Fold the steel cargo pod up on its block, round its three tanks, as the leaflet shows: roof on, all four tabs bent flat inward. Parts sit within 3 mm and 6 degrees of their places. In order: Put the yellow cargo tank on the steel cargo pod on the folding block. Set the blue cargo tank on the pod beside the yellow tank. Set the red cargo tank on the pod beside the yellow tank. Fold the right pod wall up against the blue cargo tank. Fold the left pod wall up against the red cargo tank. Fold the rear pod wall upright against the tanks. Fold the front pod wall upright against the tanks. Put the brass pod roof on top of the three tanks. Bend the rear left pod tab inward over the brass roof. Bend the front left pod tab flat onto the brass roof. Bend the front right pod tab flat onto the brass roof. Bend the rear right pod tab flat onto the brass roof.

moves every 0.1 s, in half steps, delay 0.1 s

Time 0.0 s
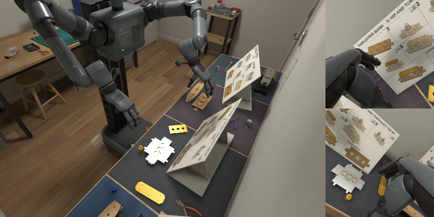C544 R467651390500600501582500443096t517487622i529606624m506607625r482607621e384552440 L553652443501600500418501557096t517513622i529394623m506393625r482393621e545583543

hold
B500500502
B500500507
B500500514
B500500523
L501500502 B500500530
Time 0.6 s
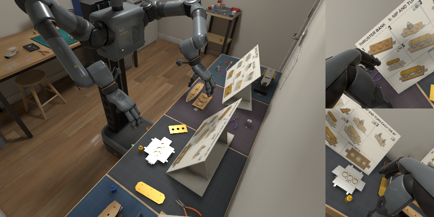C544 R471651391501600501584500445096t517487622i529606624m506607625r482607621e387552438 L556652446501600500416501555096t517513622i529394623m506393625r482393621e545583548

R503500503 L503500503 B500500537
B500500542
B500500548
R502498501 B500500553
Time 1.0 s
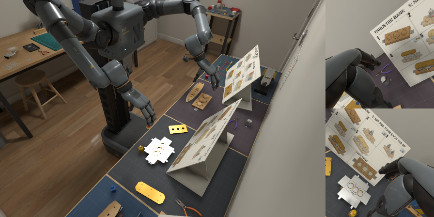C544 R485651396500600501589500454096t517487622i529606624m506607625r482607621e396552435 L564652459501600500411501546096t517513622i529394623m506393625r482393621e544583558

L499500502 B500500559
B500500564
B500500568
B500500573
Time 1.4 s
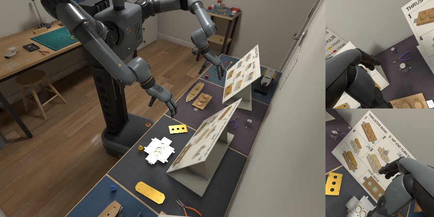C544 R509651408500600501595500470096t517487622i529606624m506607625r482607621e415552431 L575652483501600500405501530096t517513622i529394623m506393625r482393621e538583577

L499498502 B500500576
B500500579
R499500502 B500500582
L499500502 B500500584
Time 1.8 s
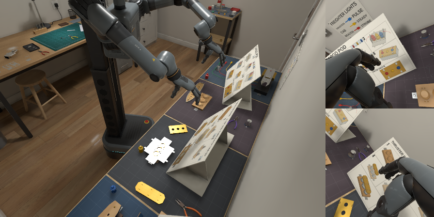C544 R536651428500600501600500492096t517487622i529606624m506607625r482607621e439552430 L584652517501600500400501508096t517513622i529394623m506393625r482393621e527583600

B500500586
B500500586
B500500587
B500500586
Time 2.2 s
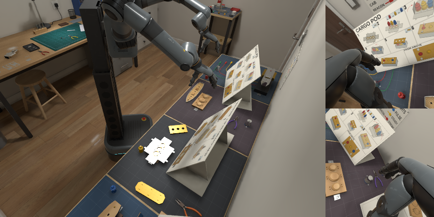C544 R560651459500600501599500517096t517487622i529606624m506607625r482607621e465552436 L584652557500600501401501483096t517513622i529394623m506393625r482393621e508583623

B500500584
B500500582
B500500579
B500500577
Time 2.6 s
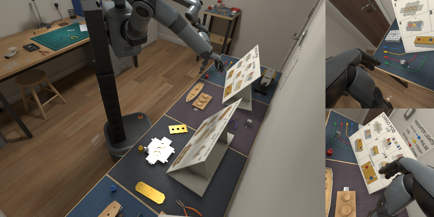C544 R575651493499600501591500541096t517487622i529606623m506607625r482607621e489552448 L574652594500600501409501459096t517513622i529394623m506393625r482393621e484583639

B500500573
B500500569
B500500565
B500500559
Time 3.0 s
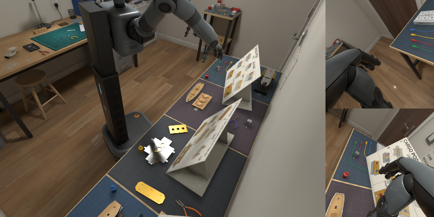C544 R581651526499600501580500560096t517487622i529606623m506607625r482607621e508552463 L558652625500600501420501440096t517513622i529394623m506393625r482393621e460583649

L501498498 B500500553
B500500547
R501500498 B500500542
L501500498 B500500535
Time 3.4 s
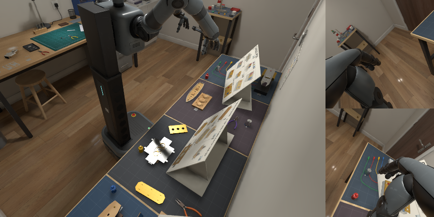C544 R581651551499600500569500572096t517487622i529606623m506607625r482607621e519552477 L542652644500600501431501428096t517513622i529394623m506393625r482393621e441583652

R501498498 B500500529
L501500498 B500500521
R499500496 B500500514
L503500497 B500500507
